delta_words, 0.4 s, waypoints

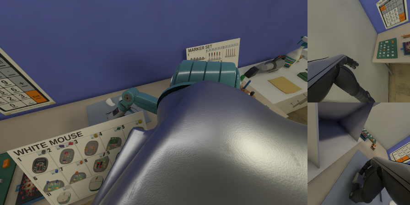R -200 624 337, 0 100 0, -94 0 -35, 17, tips 17 24 106, 17 69 109, 6 44 69. L -502 216 -375, 0 100 0, 93 0 -36, 96, tips 15 12 123, 21 -106 124, 4 -106 125. Base. Head -69 51. Camera 1455, 0 78 63, 100 0 0

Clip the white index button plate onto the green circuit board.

R right 24 up 31 away 7 close 3t500501499i500498499m500500500 L right 0 B500500500
